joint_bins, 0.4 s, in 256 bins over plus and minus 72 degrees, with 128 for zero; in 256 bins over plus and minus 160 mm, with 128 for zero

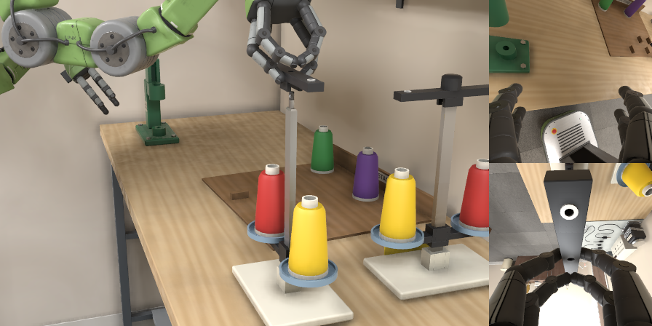R joints 46 15 60 61 17 -136 -1, 364 -684 366, -13 -63 -76, 98 -21 0, 17, tips 18 -16 146, 18 18 146, -18 6 142, -18 -6 142. L joints 39 -35 24 128 94 -136 105, 346 198 147, 45 -47 -76, -32 -88 35, 126, tips 18 74 147, 18 -74 147, -18 -74 147, -18 74 147. Torso joints 755. Base. Camera -117 -1440 516, 45 84 -31, 88 -47 -1

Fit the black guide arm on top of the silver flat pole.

128 126 127 129 127 130 127 6 128 128 128 128 128 128 128 128 128 128 128 128 128 128 128 128 128 128 128 255 128 128 128 128 128 128 128 128 128 128 128 128 128 128 128 128
